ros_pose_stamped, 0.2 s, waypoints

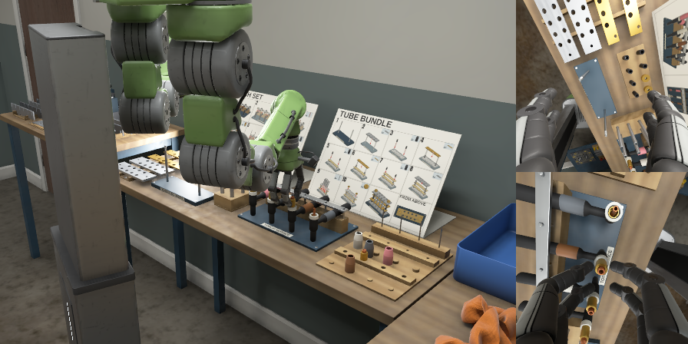R 425 117 956, 0 0 -100, -86 -51 0, 23, tips 19 -19 146, 18 19 146, -18 19 146, -18 -19 146. L 301 588 1068, 0 0 -100, 100 -9 0, 126, tips 18 74 147, 18 -74 147, -18 -74 147, -18 74 147. Base. Camera -263 -995 1529, 44 82 -35, 88 -48 0
right_pose: {position: {x: 0.4249, y: 0.1174, z: 0.9560}, orientation: {x: -0.870, y: 0.493, z: 0.000, w: 0.001}}
right_gripper: {position: 0.0225}
right_thumb: {thumb_x: 0.0188, thumb_y: -0.0193, thumb_z: 0.1462}
right_index: {index_x: 0.0184, index_y: 0.0192, index_z: 0.1463}
right_middle: {middle_x: -0.0184, middle_y: 0.0190, middle_z: 0.1464}
right_ring: {ring_x: -0.0184, ring_y: -0.0191, ring_z: 0.1464}
left_pose: {position: {x: 0.3014, y: 0.5884, z: 1.0685}, orientation: {x: -0.738, y: -0.675, z: 0.000, w: 0.001}}
left_gripper: {position: 0.1261}
left_thumb: {thumb_x: 0.0184, thumb_y: 0.0740, thumb_z: 0.1466}
left_index: {index_x: 0.0184, index_y: -0.0741, index_z: 0.1465}
left_middle: {middle_x: -0.0184, middle_y: -0.0741, middle_z: 0.1465}
left_ring: {ring_x: -0.0184, ring_y: 0.0741, ring_z: 0.1465}
base: {forward: 0.0000, left: 0.0000, turn_left: 0.000}

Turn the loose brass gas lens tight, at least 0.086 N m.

right_pose: {position: {x: 0.4191, y: 0.1102, z: 0.9563}, orientation: {x: -0.971, y: 0.238, z: 0.000, w: 0.000}}
right_gripper: {position: 0.0224}
right_thumb: {thumb_x: 0.0188, thumb_y: -0.0186, thumb_z: 0.1462}
right_index: {index_x: 0.0184, index_y: 0.0193, index_z: 0.1463}
right_middle: {middle_x: -0.0184, middle_y: 0.0185, middle_z: 0.1458}
right_ring: {ring_x: -0.0184, ring_y: -0.0188, ring_z: 0.1458}
left_pose: {position: {x: 0.3013, y: 0.5884, z: 1.0685}, orientation: {x: -0.738, y: -0.675, z: 0.000, w: 0.001}}
base: {forward: 0.0001, left: 0.0000, turn_left: 0.000}
